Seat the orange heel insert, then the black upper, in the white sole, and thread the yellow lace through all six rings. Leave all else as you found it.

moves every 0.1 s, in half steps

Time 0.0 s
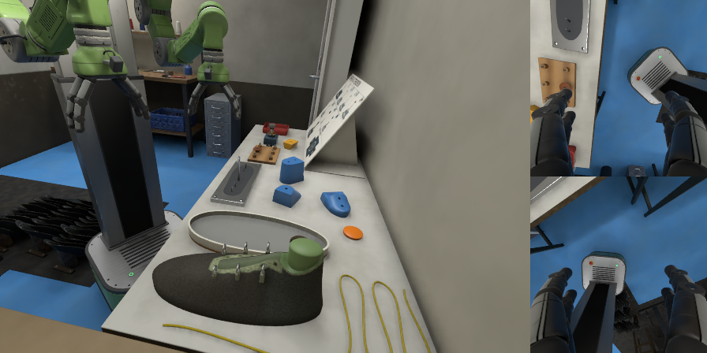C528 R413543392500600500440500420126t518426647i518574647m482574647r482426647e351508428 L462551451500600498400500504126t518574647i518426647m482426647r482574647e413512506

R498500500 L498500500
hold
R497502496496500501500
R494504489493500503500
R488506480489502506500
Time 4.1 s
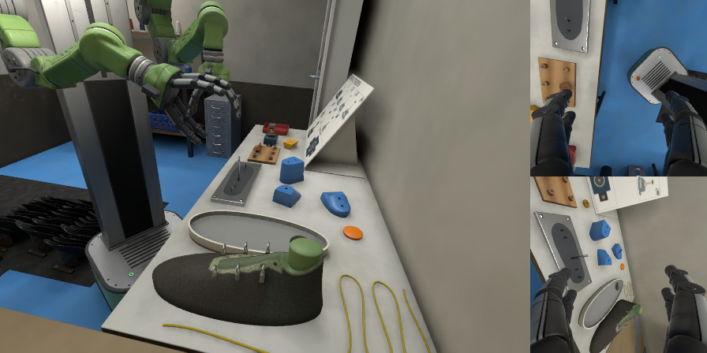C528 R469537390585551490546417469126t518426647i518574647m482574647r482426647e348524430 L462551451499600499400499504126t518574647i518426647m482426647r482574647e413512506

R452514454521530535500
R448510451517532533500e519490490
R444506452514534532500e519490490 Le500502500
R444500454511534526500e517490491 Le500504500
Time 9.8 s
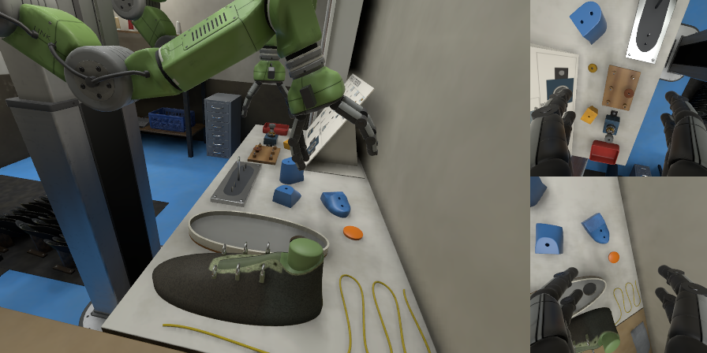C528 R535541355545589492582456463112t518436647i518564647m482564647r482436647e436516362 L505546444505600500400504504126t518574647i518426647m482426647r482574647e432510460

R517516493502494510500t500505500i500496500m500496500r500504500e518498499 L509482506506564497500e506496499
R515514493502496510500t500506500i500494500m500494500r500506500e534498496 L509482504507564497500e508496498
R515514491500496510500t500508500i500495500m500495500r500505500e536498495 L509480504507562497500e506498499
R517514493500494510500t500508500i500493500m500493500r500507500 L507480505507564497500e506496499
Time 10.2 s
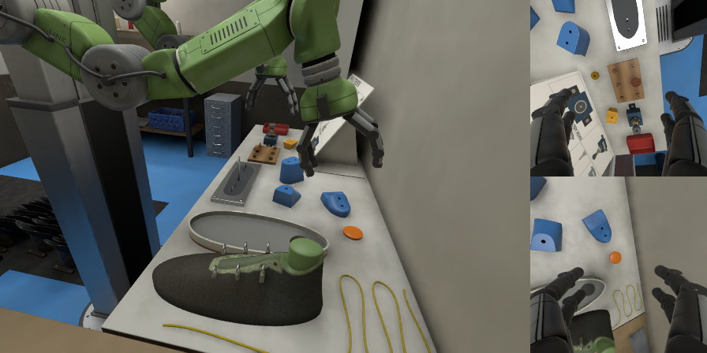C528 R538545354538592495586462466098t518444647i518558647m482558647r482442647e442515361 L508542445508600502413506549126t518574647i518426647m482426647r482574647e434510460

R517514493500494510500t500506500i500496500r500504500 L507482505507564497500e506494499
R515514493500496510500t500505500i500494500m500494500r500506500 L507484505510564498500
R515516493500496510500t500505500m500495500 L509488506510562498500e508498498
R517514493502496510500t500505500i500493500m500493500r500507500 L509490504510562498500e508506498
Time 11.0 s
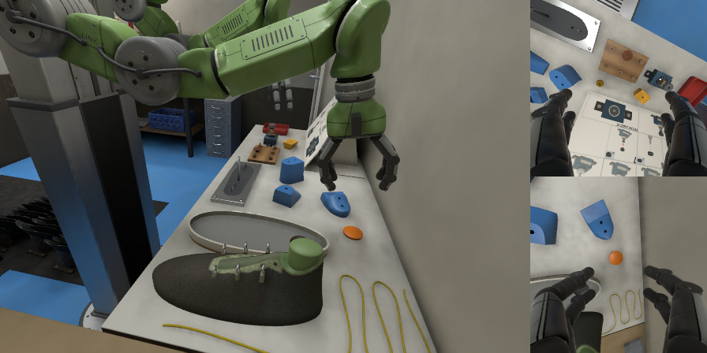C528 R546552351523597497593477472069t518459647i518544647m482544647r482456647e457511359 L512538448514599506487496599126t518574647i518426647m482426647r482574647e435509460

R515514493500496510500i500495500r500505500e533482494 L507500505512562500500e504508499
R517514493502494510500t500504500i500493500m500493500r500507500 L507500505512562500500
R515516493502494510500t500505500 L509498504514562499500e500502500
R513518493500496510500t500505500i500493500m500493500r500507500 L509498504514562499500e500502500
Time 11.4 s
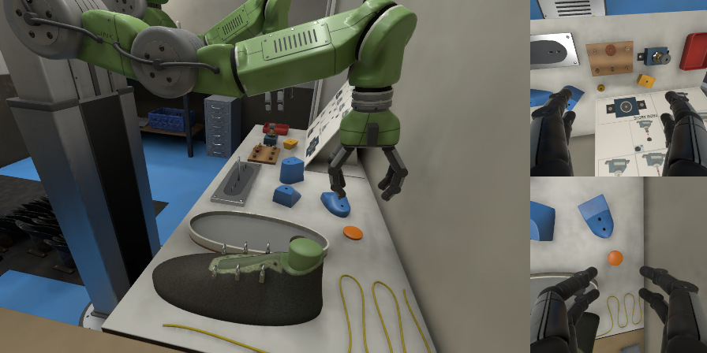C528 R549556349515599499596485476057t518464647i518537647m482537647r482463647e464508358 L514538449517598507533487594126t518574647i518426647m482426647r482574647e436510460

R511518494500496510500t500505500 L507498505514562499500
R509516496500496508500t500505500i500495500m500495500r500505500 L507500505514558499500
R504510497t500504500i500495500m500495500r500505500 L503500504510536500500
R500502500500498502500t500507498i500490498m500490498r500510498
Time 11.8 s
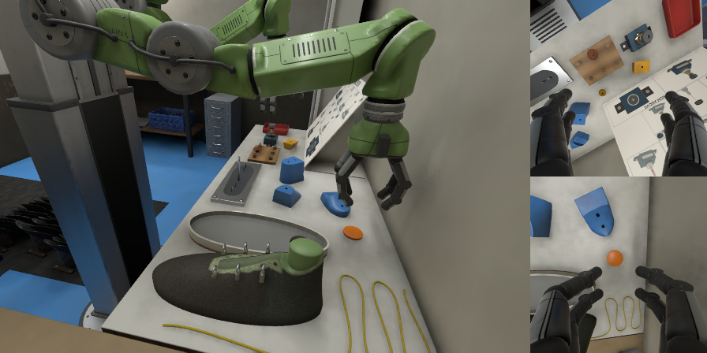C528 R551560348509600499597491478045t518470647i518531647m482532647r482469647e469506357 L516538450520597509565480573126t518574647i518426647m482426647r482574647e435509460

Rt500501500i500498500m500498500r500502500
Rm500499500
Rm500502501
Ri500501500r500499500
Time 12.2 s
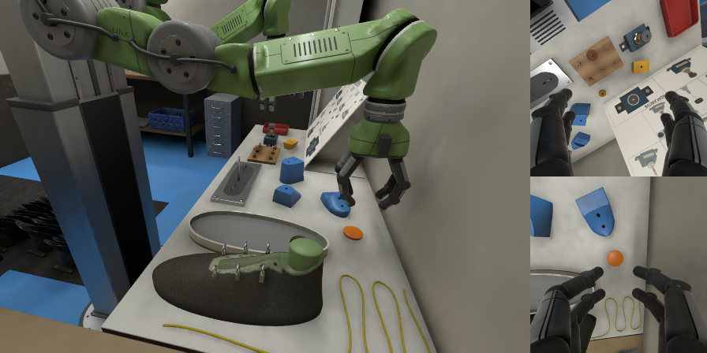C528 R551560349509600500597491479041t518471647i518529647m482528647r482471647e469506357 L516538450520597509565479573126t518574647i518426647m482426647r482574647e435509460

L498498500
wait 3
R504508497501498504500t500501500i500499500m500499500r500501500 L502498502506526501500
R507518497500496508500 L505498505513550502500
R509522496500496510500t500505499i500494499m500494499r500506499 L507500505516562501500
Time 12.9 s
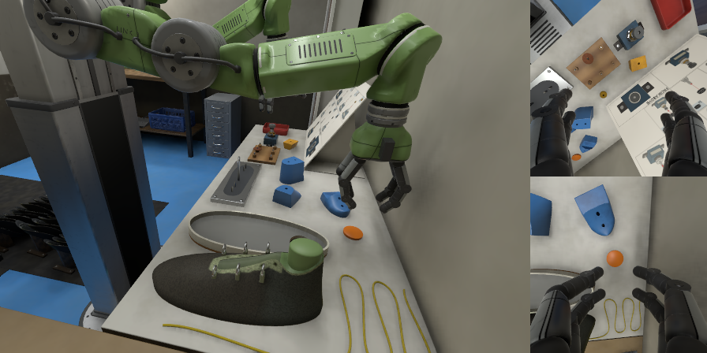C528 R552562348506600500598494480040t518472647i518528646m482528647r482472646e472505356 L517538450521597510577477559126t518574647i518426647m482426647r482574647e435508460

R507518497500496508500t500501500i500499500m500499500r500501500 L509500504516562501500
R504512497501496506500 L509500504516562501500
R502508498501498504500 L507498505519560502500
L505498505519558502500
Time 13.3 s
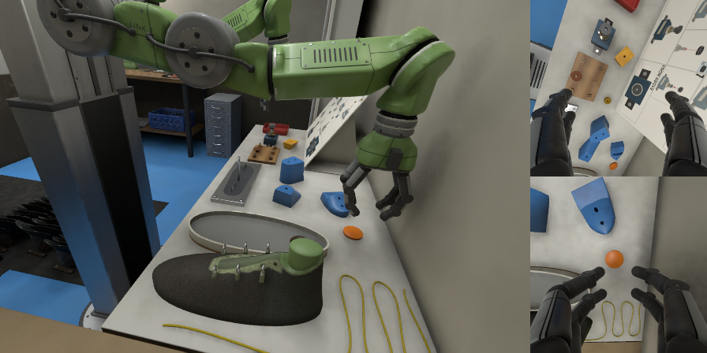C528 R554565347500600500598500482037t518473647i518526646m482526647r482474646e476503356 L519538451525596512595474516126t518574647i518426647m482426647r482574647e434507460

L505498505516554501500
L505498505512540500500
L502500502508526500500
L500500500504512501500
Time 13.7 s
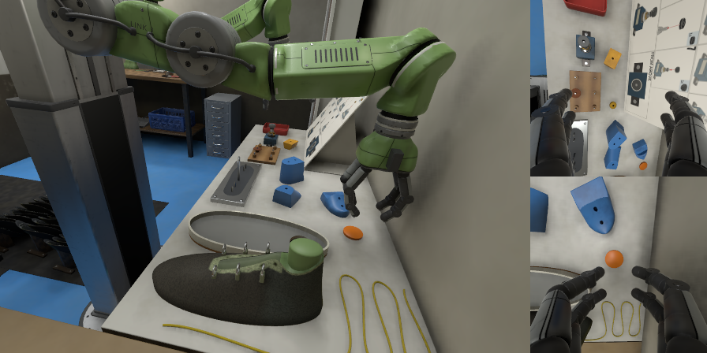C528 R554565347500600500598500482037t518473647i518527646m482527647r482473646e477503356 L521538452527595513595475484126t518574647i518426647m482426647r482574647e433506460

L500498500502504500500
hold
hold
hold
R496506503
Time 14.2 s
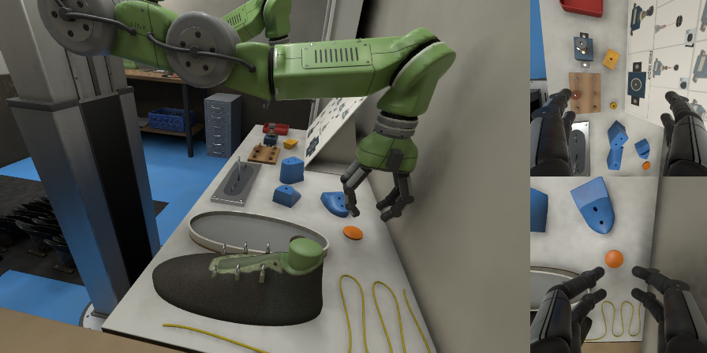C528 R554565347500600500598500482037t518473647i518527646m482527647r482473646e477503356 L521538452528595513595475482126t518574647i518426647m482426647r482574647e433506460

R495516507
R494530511 L498500500
R492538514
R490544514
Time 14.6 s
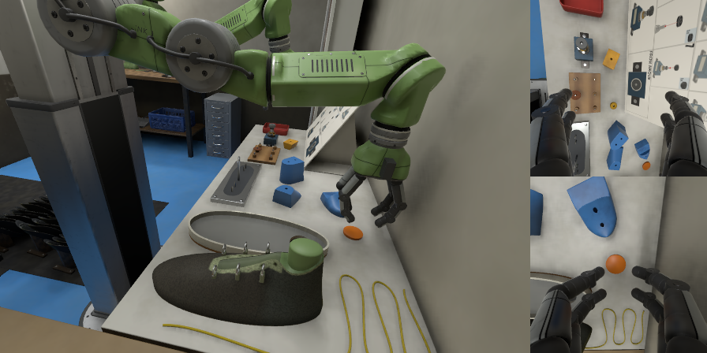C528 R553571349500600500598500482037t518473647i518527646m482527647r482473646e476505357 L521538452528595513595475482126t518574647i518426647m482426647r482574647e433506460

R492542514
R494532511
R496520509
hold
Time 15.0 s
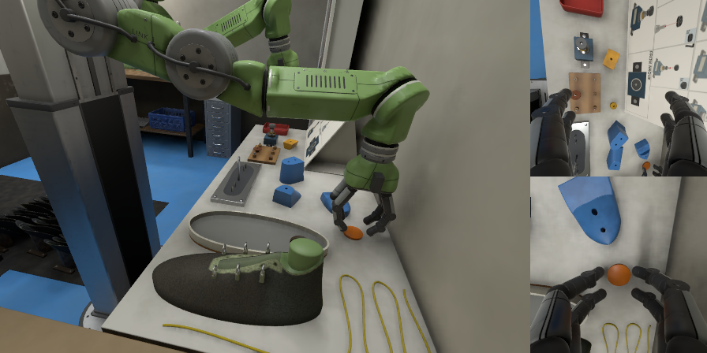C528 R552578352500600500598500482038t518473647i518527646m482527647r482473646e475508358 L521538452528595513595475482126t518574647i518426647m482426647r482574647e433506460

hold
hold
hold
R498504500
R498508500
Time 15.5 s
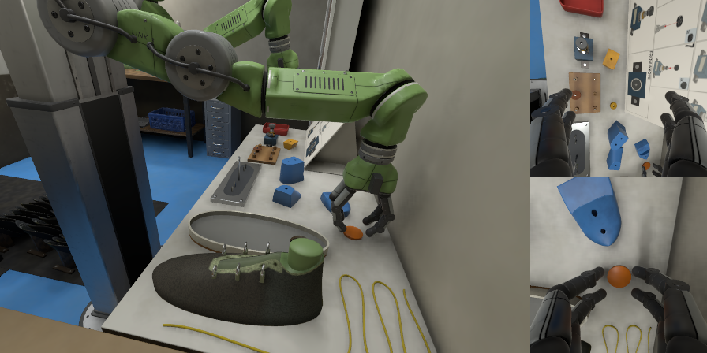C528 R552579352500600500598500482038t518473647i518527646m482527647r482473646e475508358 L521538452528595513595475482126t518574647i518426647m482426647r482574647e433506460

R498512500
R498512500
R498512500
R498508500
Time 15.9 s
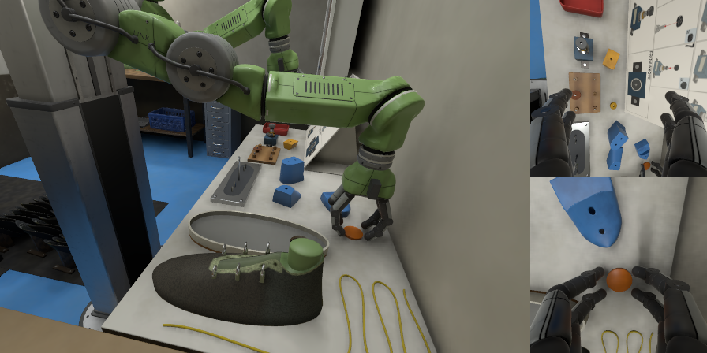C528 R552582352500600500598500482038t518473647i518527646m482527647r482473646e475509358 L521538452528595513595475482126t518574647i518426647m482426647r482574647e433506460

R498504500
hold
hold
Rt500503500i500498500m500497500r500502500
Rt500505500i500495500m500495500r500505500
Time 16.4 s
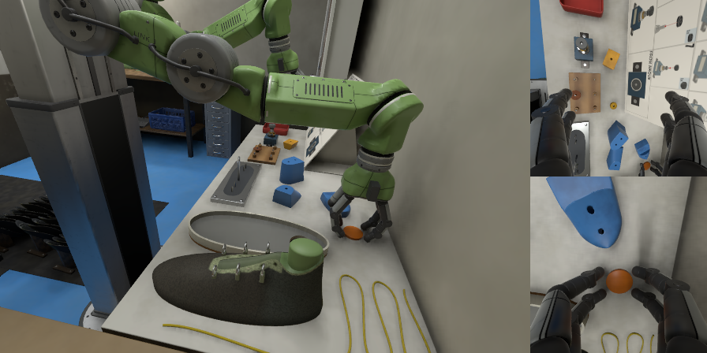C528 R552582352500600500598500482037t518474647i518527646m482526647r482473646e475509358 L521538452528595513595475482126t518574647i518426647m482426647r482574647e433506460

Rt500506500m500495500
Rt500505500i500495500m500495500r500505500
Rt500505500i500495500m500495500r500505500
Rt500505500i500495500m500495500
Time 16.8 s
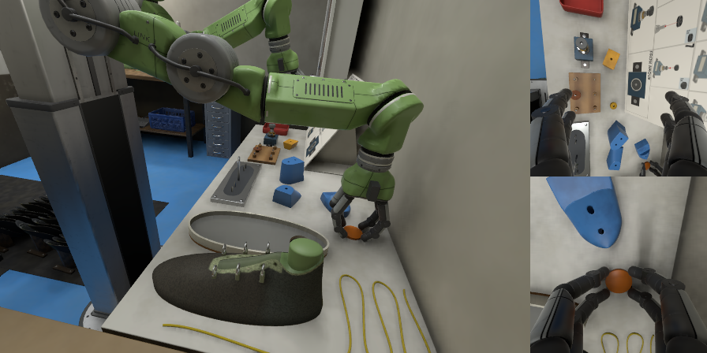C528 R552582352500600500598500482024t518481647i518521646m482520647r482479646e475509358 L521538452528595513595475482126t518574647i518426647m482426647r482574647e433506460

Rt500505500i500495500m500495500r500505500
Rt500500499i500495500m500500499r500505500
Rt500502499i500499500m500498499r500501500
Rt500508497i500492497m500489496r500508497
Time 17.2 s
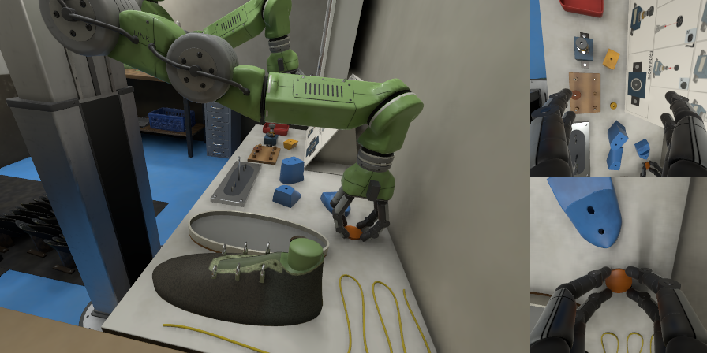C528 R552582352500600500598500482019t518483646i518517647m482519646r482482647e475509358 L521538452528595513595475482126t518574647i518426647m482426647r482574647e433506460

Rm500490497
Rt500506498i500492497
R498500500i500492497m500491497r500508497
R498498500t500505498i500491496m500490496r500509496
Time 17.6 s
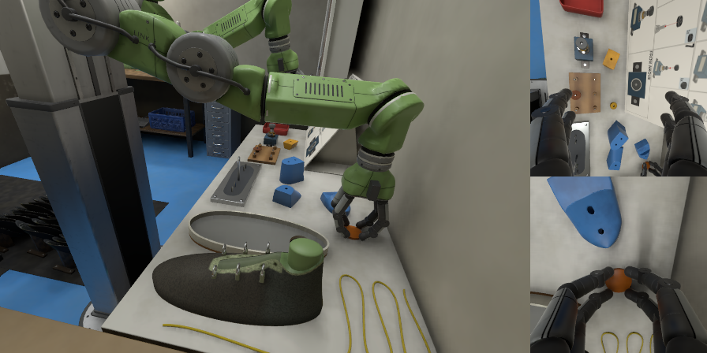C528 R552582352500600500598500482013t519487646i518516646m482516646r482483646e475509358 L521538452528595513595475482126t518574647i518426647m482426647r482574647e433506460

Rt500506498i500489496m500488496r500511496
Rt500507497i500488495m500487495r500512495
R498498500t499508497i500487495m500486495r500513495
Rt499509496i500486494m500485494r500515494
Rt499510496i500484493m500484493r500516493
Rt499511496i500483493m500483493r500517493
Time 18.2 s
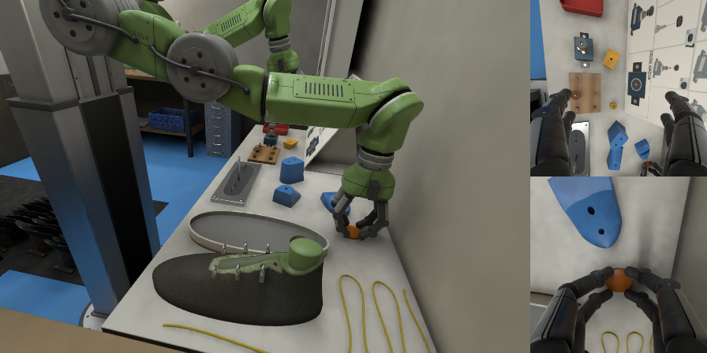C528 R552582352500600500598500482013t519487646i518516646m482515646r482483646e475509358 L521538452528595513595475482126t518574647i518426647m482426647r482574647e433506460

Rt499512495i500482492m500481492r500519492
R498496500i500480491m500480491r500520491
R498492500t499513494i500479491m500479491r500521491
R498486500t499514494i500478490m500478490r500522490
R498474498t499515493i500477489m500477489r500524489
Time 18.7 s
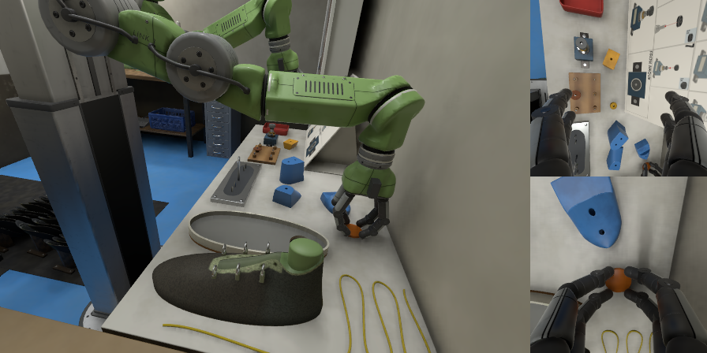C528 R552581352500600500598500482013t519487646i518516646m482515646r482483646e475509358 L521538452528595513595475482126t518574647i518426647m482426647r482574647e433506460

R493460497t499516492i500476488m500475488r500525488
R484446493t499517492i500475487m500474487r500526487
R471442485i500473486m500473486r500527486
R452452475
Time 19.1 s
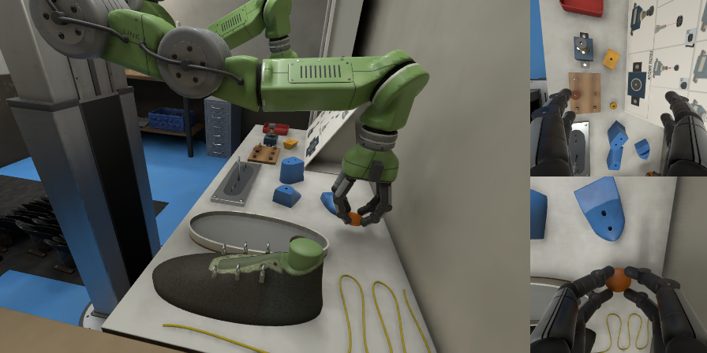C528 R549571350501600500598499482012t520487646i518516646m482515646r482483646e471507357 L521538452528595513595475482126t518574647i518426647m482426647r482574647e433506460

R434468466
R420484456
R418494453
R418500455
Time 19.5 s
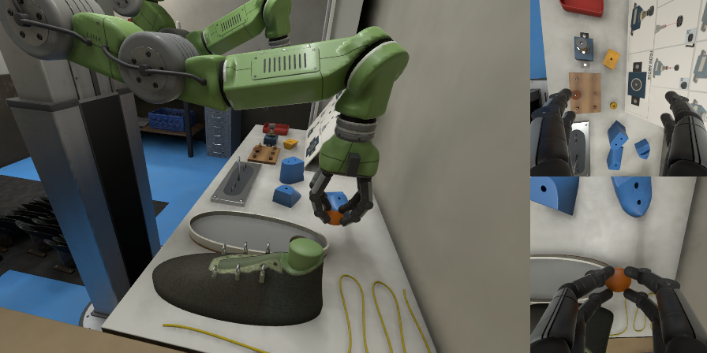C528 R534566342501600500598499482012t520487645i518516646m482515646r482483646e458510355 L521538452528595513595475482126t518574647i518426647m482426647r482574647e433506460

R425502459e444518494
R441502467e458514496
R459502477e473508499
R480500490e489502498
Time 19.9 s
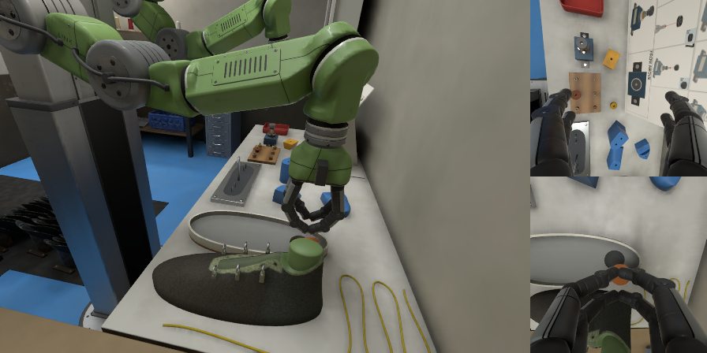C528 R522566335501600500598499482000t519494643i518505642m482504641r482494642e448513355 L521538452528595513595475482126t518574647i518426647m482426647r482574647e434506460

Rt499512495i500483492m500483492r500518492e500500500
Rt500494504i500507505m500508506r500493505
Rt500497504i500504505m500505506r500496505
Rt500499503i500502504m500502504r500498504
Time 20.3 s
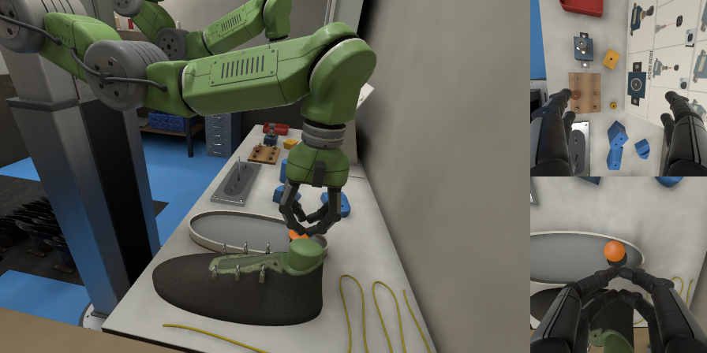C528 R522567335500600500598500482001t519491646i518508645m482508646r482490645e447513355 L521538452528595513595475482126t518574647i518426647m482426647r482574647e434506460

Rt500503501i500498501m500497501r500502501
Rt500505500i500495500m500495500r500505500
R499502504496500501500t500502499i500497499m500497499r500503499
R498504509488500502500t500509496i500487494m500487494r500513494
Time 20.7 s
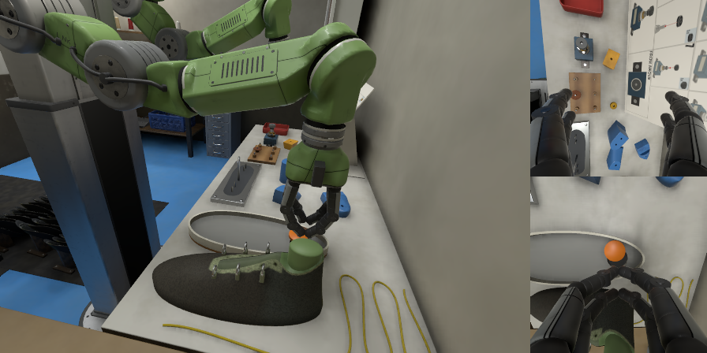C528 R521567335500600499598500482000t519494647i518507647m482506647r482492647e447513355 L521538452528595513595475482126t518574647i518426647m482426647r482574647e434506460

R497508515478500504500t500508496i500489495m500489495r500511495
R498514521471500506500t500504498i500494498m500495498r500506498
R496516523467500506500m500495498
R496516523465500507500i500495498m500496498r500505498
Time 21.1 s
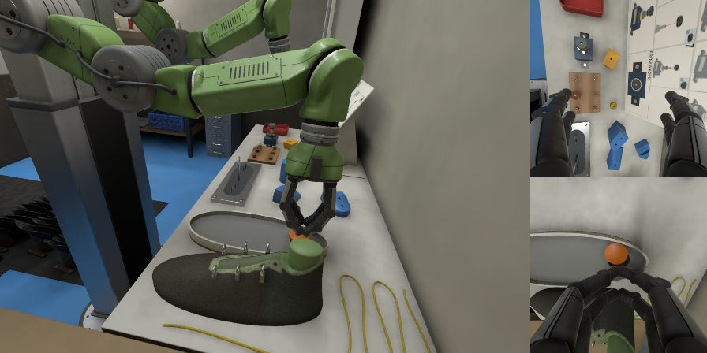C528 R521569338496598480598500482000t519494646i518507647m482505647r482493647e447515359 L521538452528595513595475482126t518574647i518426647m482426647r482574647e434506460

R496516523466500504500r500505498
R498516521470500504500
R498516513480500504500t500503499
R497520507490500502500
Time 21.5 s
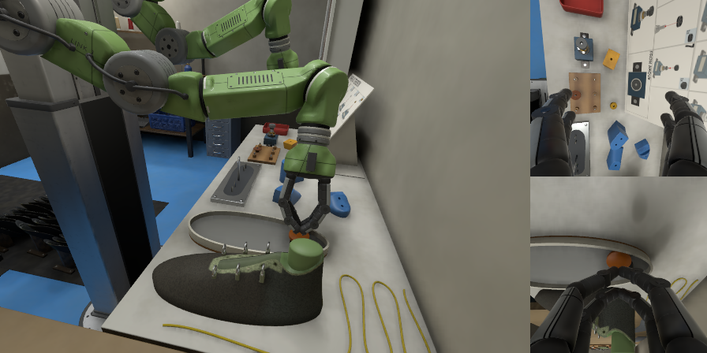C528 R521573341493591460598500482000t519494646i518507647m482505646r482493647e448517363 L521538452528595513595475482126t518574647i518426647m482426647r482574647e434506460

R498516502496500501500
R496512501t500503498r500504498
R498506500i500496498
Rm500496498
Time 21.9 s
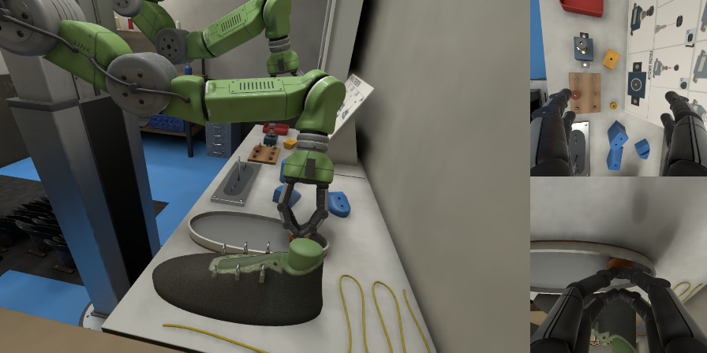C528 R521576341492591458598500482000t519494646i518506646m482505646r482493646e448518363 L521538452528595513595475482126t518574647i518426647m482426647r482574647e434506460

Ri500495498m500495498r500505498
Rt500507497i500491496m500491496r500509496
Rt500506498i500492497m500493497r500508497
Rm500493497
R498502498
Rt500506498m500492497
Ri500491497r500508497
R498502498t500507497i500490496m500490496r500510496
R499502494t500508496i500488494m500488494r500512494
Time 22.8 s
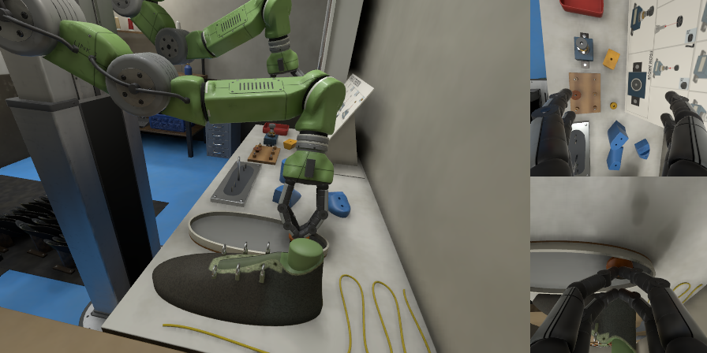C528 R521576341492591459598500482000t519495647i518506647m482505647r482493646e448518363 L521538452528595513595475482126t518574647i518426647m482426647r482574647e434506460

R498504492t500510496i500486494m500487494r500513494
R498502490t500511495i500485493m500485493r500515493
R498502490t500512494i500483491m500484491r500516492
R498502490
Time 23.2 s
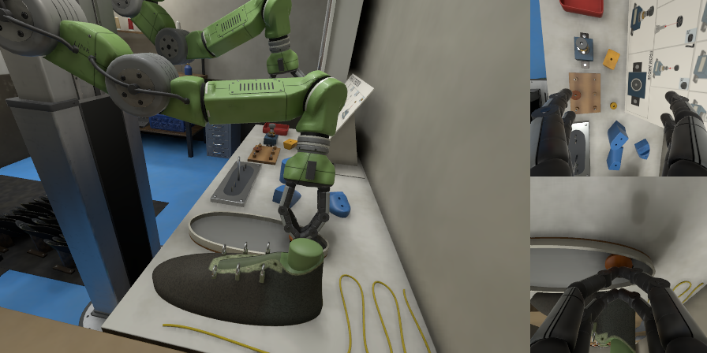C528 R521576340492591459598500482000t519495646i518506646m482504646r482494646e449518363 L521538452528595513595475482126t518574647i518426647m482426647r482574647e434506460

R498502490
R498504490m500484492
R498502490
R498502492
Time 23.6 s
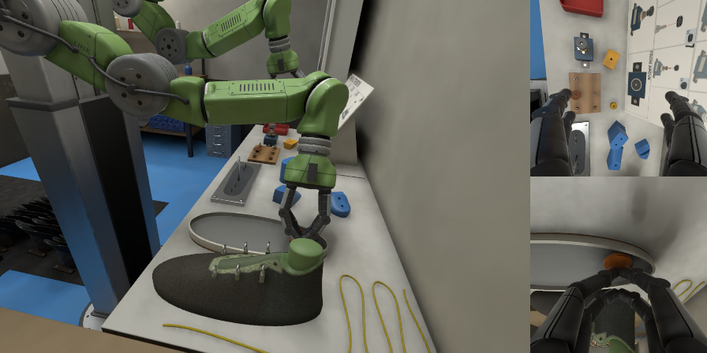C528 R521576338492591459598500482000t518496646i518506646m482504646r482494646e449518362 L521538452528595513595475482126t518574647i518426647m482426647r482574647e434506460

R499502494
R499502496
R497502496
R498502498
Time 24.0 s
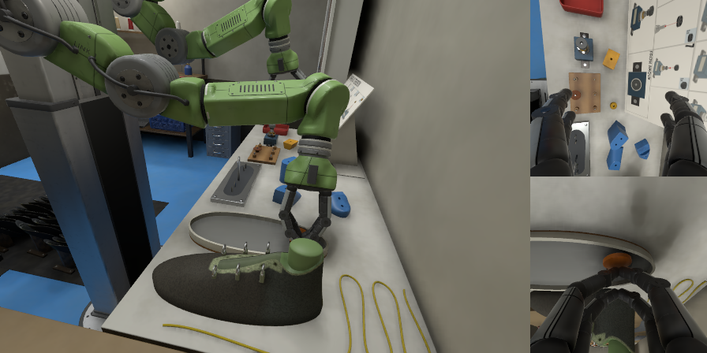C528 R521577337492591459598500482000t518496646i518506646m482504646r482494646e449518362 L521538452528595513595475482126t518574647i518426647m482426647r482574647e434506460

hold
Rt500510495i500484492m500485492r500515492
Rt500502499i500495498m500496498r500505498
Rt500501499i500496498m500497498r500503498
hold
R498498500
R498492500i500496498
